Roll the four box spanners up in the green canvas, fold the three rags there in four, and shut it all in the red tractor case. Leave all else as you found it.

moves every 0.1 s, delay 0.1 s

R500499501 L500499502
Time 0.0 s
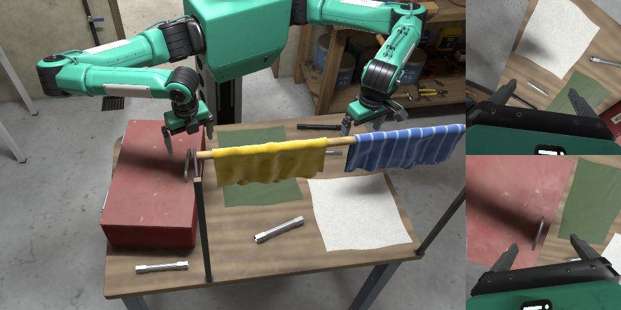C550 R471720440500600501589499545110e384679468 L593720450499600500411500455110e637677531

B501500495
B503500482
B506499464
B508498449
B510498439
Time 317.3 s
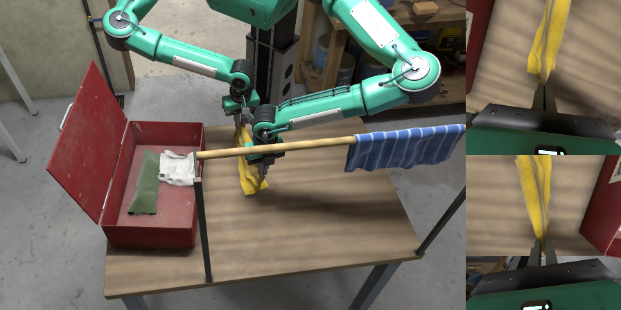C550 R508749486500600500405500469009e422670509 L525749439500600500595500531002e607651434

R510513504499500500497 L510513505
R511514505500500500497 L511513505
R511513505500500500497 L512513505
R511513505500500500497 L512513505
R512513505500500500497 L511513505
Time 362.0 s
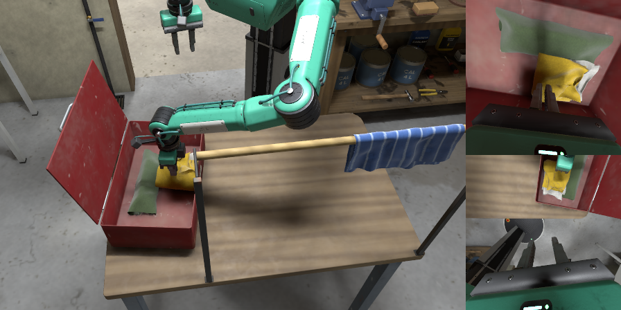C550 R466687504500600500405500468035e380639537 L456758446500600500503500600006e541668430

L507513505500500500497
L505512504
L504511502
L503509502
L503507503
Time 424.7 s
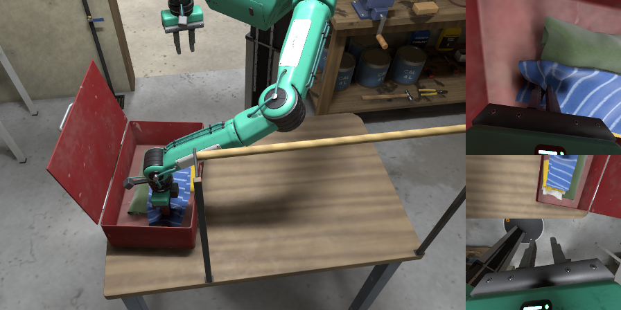C550 R466687505500600500405500468030e386603540 L451774420500600496502504600011e533676434

L501499496493500500511
L501499495
L500500495498500500509
L501500494
L501500496
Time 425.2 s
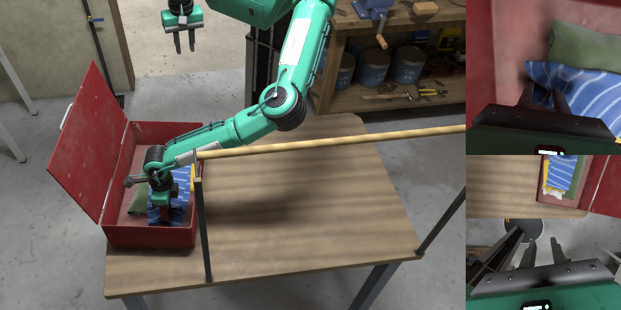C550 R466687505500600500405500468030e386603540 L451773417500599488502512599039e533675434

L501500496e495498501
hold
hold
hold
L501501500503500500500
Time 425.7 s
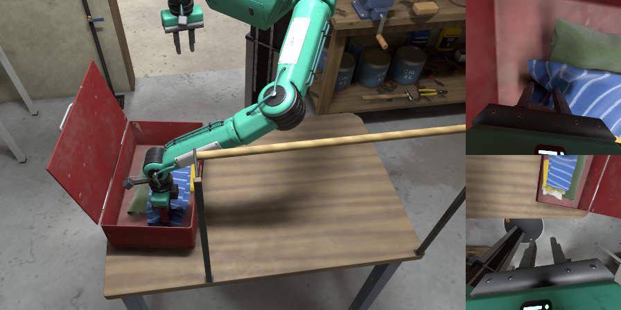C550 R466687505500600500405500469030e386603540 L451773416500599488502512599039e533674434

L501503501507500500500
L501504501509500499500
L501504501508500499500
L501504501505500500500
L501503501502500500495
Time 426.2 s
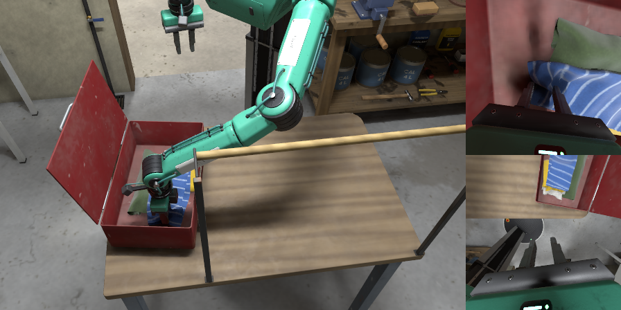C550 R466687505500600500405500468030e386603540 L451774416500600501502499600039e532676435

L501503502
L501502503499500500494
L501502503
L501503503499500500497
L501503504
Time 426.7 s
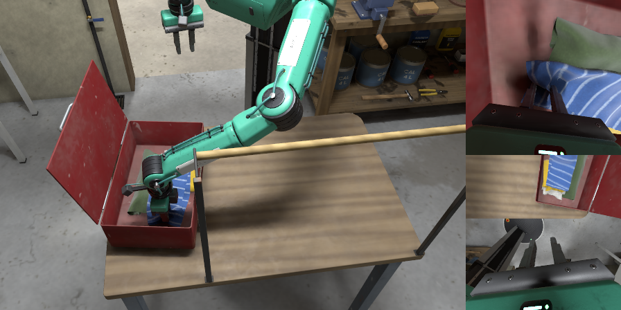C550 R466687505500600500405500468030e386603540 L451774417500600502502498600026e532676435

L501503504500500500495
L501503504
L501503504499500500496
hold
L501503504500500501496
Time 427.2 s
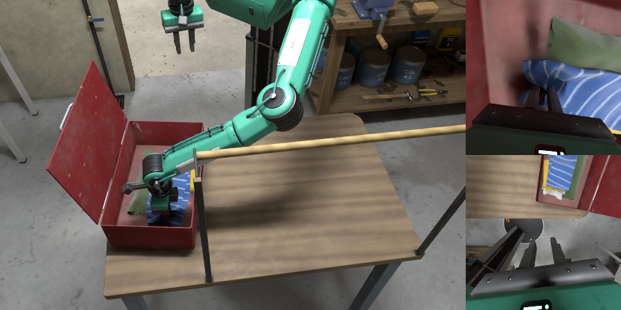C550 R466687505500600500405500468030e386603540 L451774418500600501502499600016e532676435

L501503505
L501503504500500500497
L501503505
L501503504499501500497
L501503505
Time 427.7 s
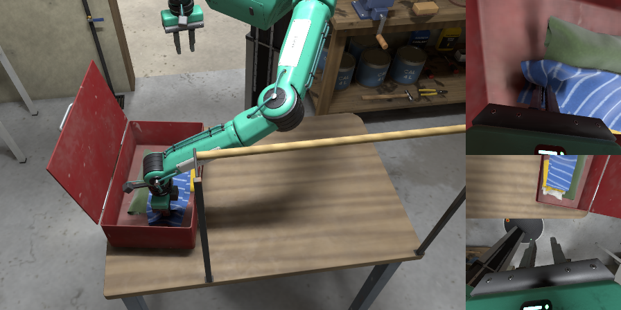C550 R466687505500600500405500468030e386603540 L451774419500600502502498600002e533676435

L501503504500500500497
L501503504
hold
hold
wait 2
L502500504499500500500
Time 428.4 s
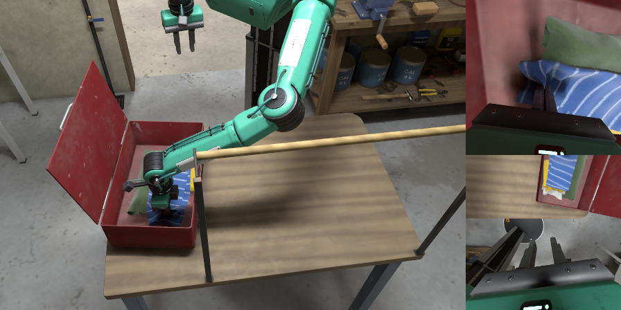C550 R466687505500600500405500468030e386603540 L451774420500600501503499600002e533676435

L502498505497500500510
L502498502495500500509
L501498499494500500518
L501498497494500500500
L500498496494500500517
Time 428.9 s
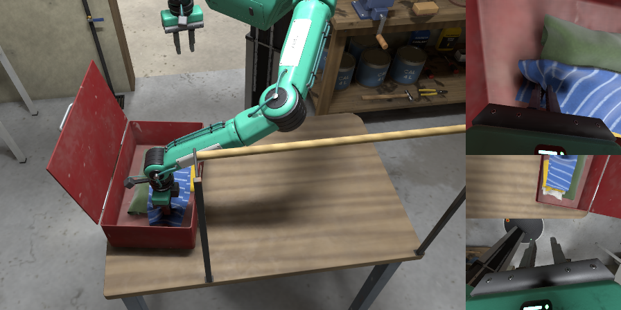C550 R466687505500600500405500469030e386603540 L452773420500600495503505600012e534675434

L500499496
L500499496499500500510
L500499495
L500500496
L501501498504500500500
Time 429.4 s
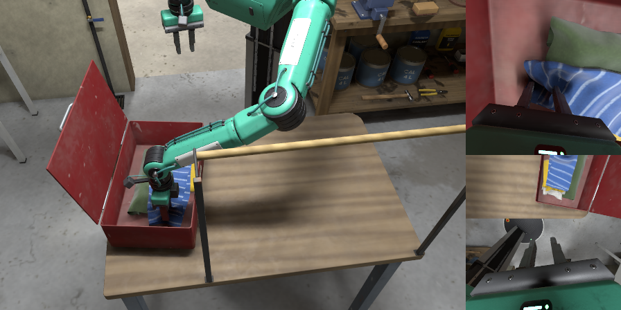C550 R466687505500600500405500468030e386603540 L452773418500599490503510599039e533674434

L501502500509500500500
L501504500510500500500
L501505500508500500500
L501504500505500500500
L501504501502500500494
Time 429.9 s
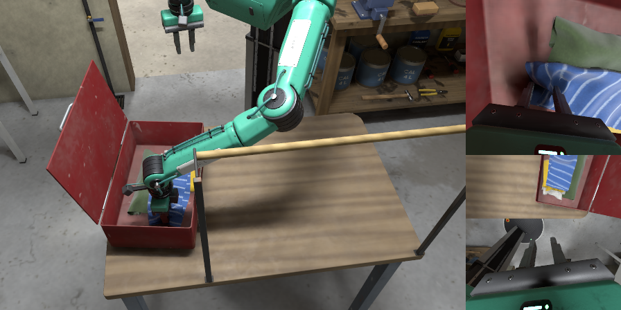C550 R466687505500600500405500468030e386603540 L452774417500600503503497600039e532677435

L501504502
L501504504500500500494
L501504505501500500500e496501501
L501504507502500500496
L501504508
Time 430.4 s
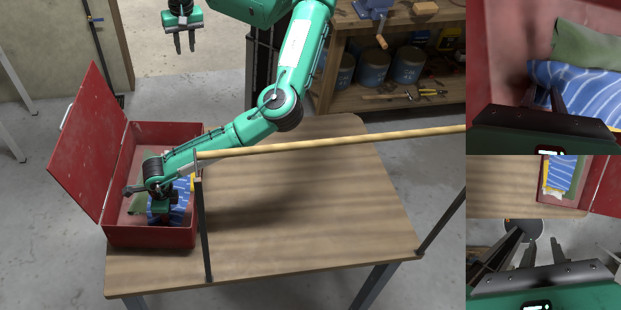C550 R466687504500600500405500469030e386603540 L452774416500600504502496600029e532676435

L501504509502500499494
L501504509503501499500
L501504508
hold
L501504507502500500500
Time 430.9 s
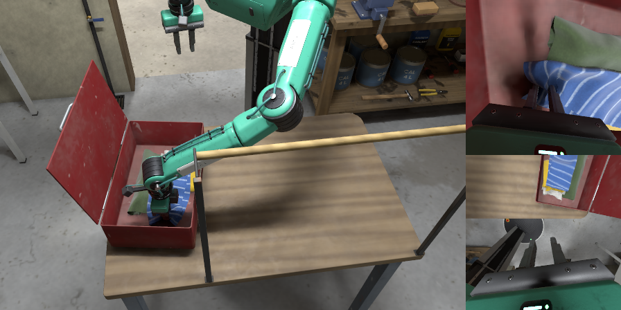C550 R466687505500600500405500468030e386603540 L452774417500600505503495600021e532676435

hold
hold
L501504507502500499495
L501504508503500499490
L501504508504500500500
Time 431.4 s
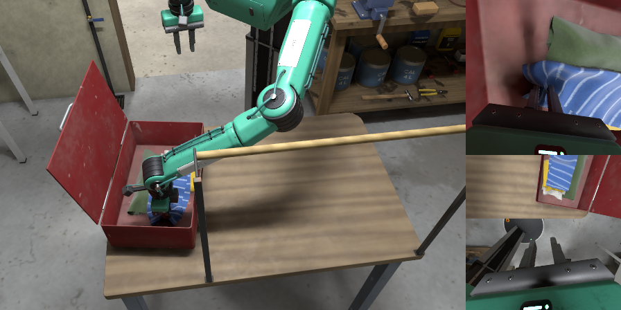C550 R466687505500600500405500469030e386603540 L451774418500600506502494600012e532676435

L501503508504501500497
L501503508504501500500
L501503508504500499497
L501503508
L501503508
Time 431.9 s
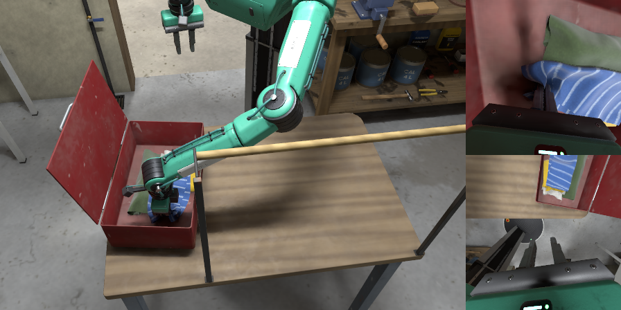C550 R466687505500600500405500468030e386603540 L452774419500599511502489599002e532677435

hold
hold
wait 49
L501502505
hold
hold
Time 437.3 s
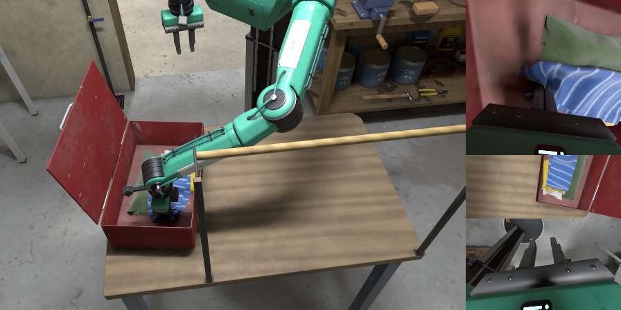C550 R466687505500600500405500468030e386603540 L452774420500599511502489599002e532677435

hold
L501500504
L501497504499500500500
L501491504497500500500
L500485504496500501500
L500480505495500501500
L501479506494500500500
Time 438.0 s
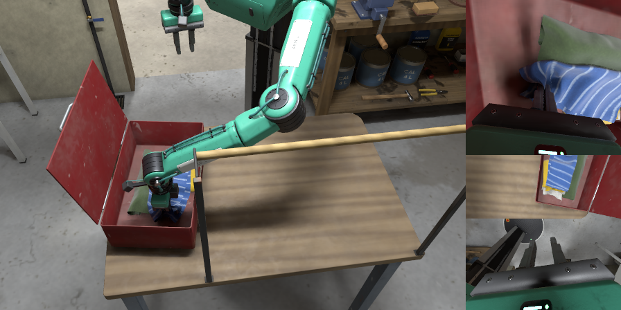C550 R466687505500600500405500469030e386603540 L452771422500600508502492600002e534675434

L501480506495500500500
L501485505496500500500e500489496
L500491504
L500495502
hold
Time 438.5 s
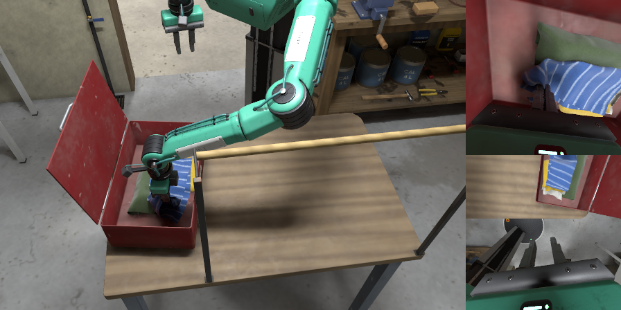C550 R466687505500600500405500468030e386603540 L452762424500600500503500600002e537669431

hold
hold
L501497504
L500494507
L500488511
L500485515
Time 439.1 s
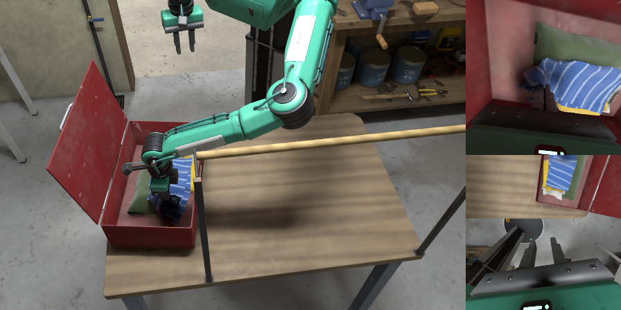C550 R466687505500600500405500468030e386603540 L452761425500600500503500600002e537668430

L500484518499500500500
L500486520498500500500
L501491522496500500500
L501495524494500500500
L501497525493500500500
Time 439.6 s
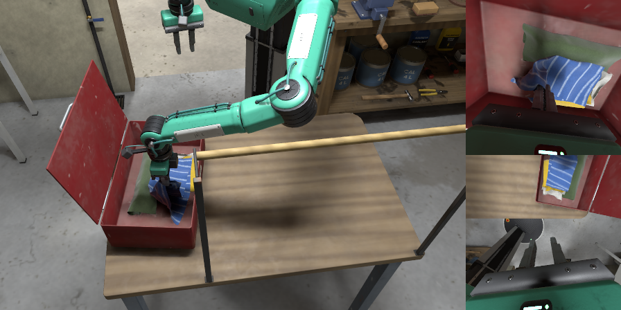C550 R466687505500600500405500468030e386603540 L452754434500600497502503600002e538665429

L501498524493500500500
L502501523493500500500e490500503
L501504521494500500500e489502504
L501507519494500500500e489504505
L501509518494500500500e489505505
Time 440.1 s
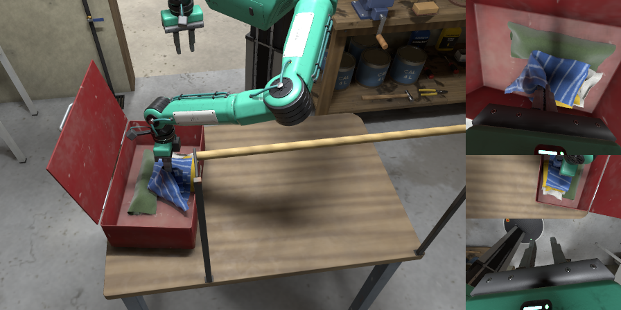C550 R466687505500600500405500469030e386603540 L452755446500599485502515599002e535665430

L502509517494500500500e490508506
L501509516495500500500e491508506
L501507513496500500500
L502504509
L501501504499500500500
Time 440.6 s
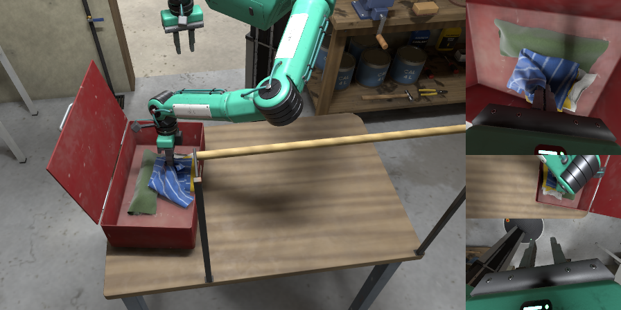C550 R466687505500600500405500469030e386603540 L453760454500597475502525597002e530668433

hold
hold
L501499501
hold
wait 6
L501499504502500500511
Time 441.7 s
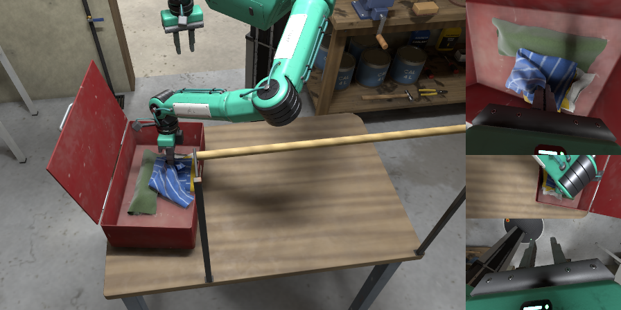C550 R466687505500600500405500468030e386603540 L453760455500597474502526597002e529669433

L501499507504500500521
L501498509506500500500
L501498509506501500510
L501498510506500500500
L501498510506500500511
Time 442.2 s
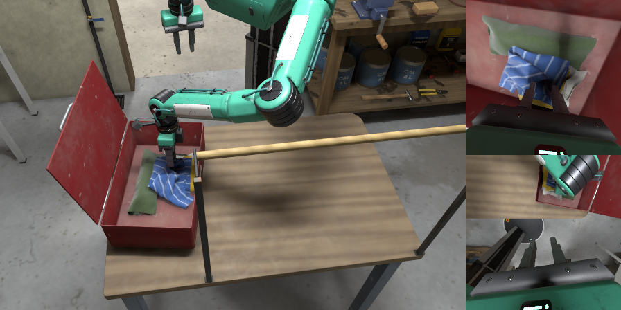C550 R466687505500600500405500468030e386603540 L453760459500599483503517598033e531669433

L501498509506500500500
L501498508505500500500
L501496506504500500500
L501493503503500500500
L502488500503500500500
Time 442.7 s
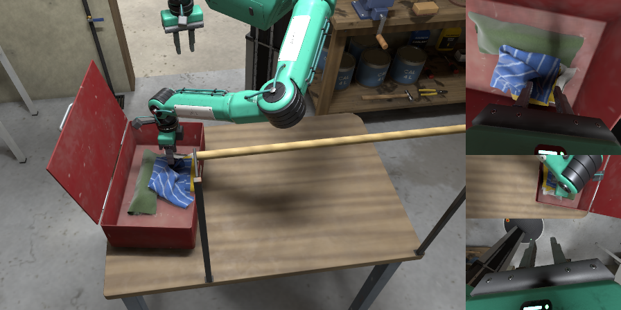C550 R466687505500600500405500468030e386603540 L453758462500600492503508600044e532670432

L503484496503500500500
L504481487504500500500
L506481477504500500500
L508485471503500500500e515488492
L509490469502500500497e514489493
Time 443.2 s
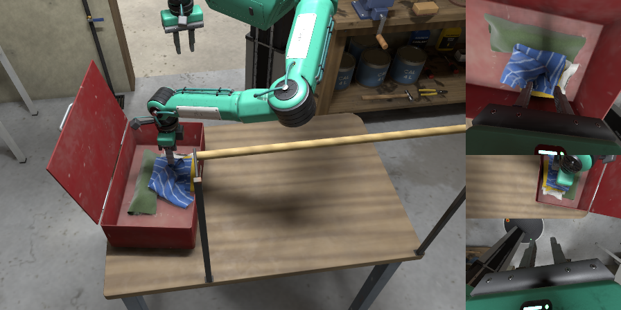C550 R466687505500600500405500468030e386603540 L455750455500600498503502600044e538666429

L508493466502500500500e512493495
L508496467e511495496
L507498473
L505499481
L502499490
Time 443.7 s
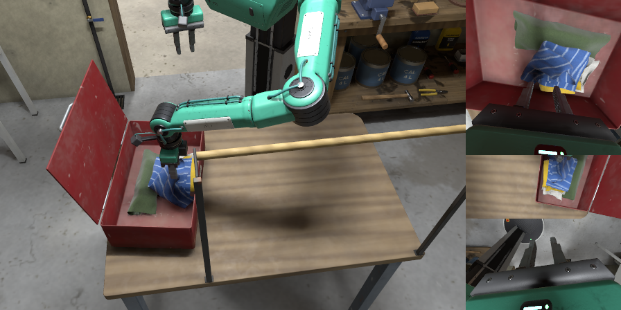C550 R466687504500600500405500469030e386603540 L459748439500600501503499600041e545662426

L501499497
hold
hold
hold
L502503498499500499497
L504509494499500499496
